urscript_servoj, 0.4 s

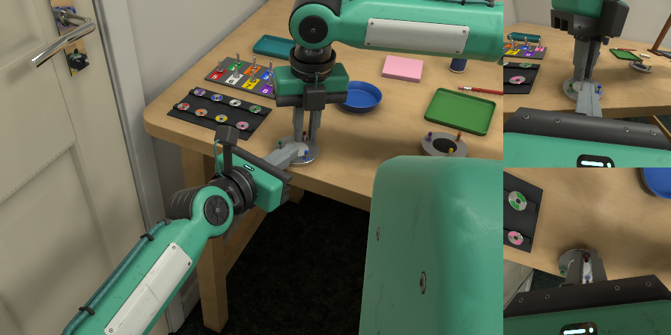R joints 33 100 -29 115 99 -90 -108, 410 -538 822, 0 1 -100, -79 -62 -1, 14. L joints 65 -20 -83 70 101 -18 142, 409 -481 820, -15 -98 -14, -99 15 0, 0. Torso joints 411. Camera 146 62 1339, 39 -63 -68, -85 -52 0
servoj([0.5735, 1.7375, -0.5120, 2.0068, 1.7315, -1.5691, -1.8886]) # right
rq_move(223) # right
servoj([1.1421, -0.3556, -1.4499, 1.2252, 1.7612, -0.3095, 2.4745]) # left
rq_move(255) # left
set_torso([0.411])

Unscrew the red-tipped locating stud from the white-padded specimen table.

servoj([0.5382, 1.7423, -0.4822, 2.0069, 1.7349, -1.5630, -0.9732]) # right
servoj([1.1506, -0.3565, -1.4668, 1.2134, 1.7571, -0.3199, 2.4927]) # left
rq_move(254) # left
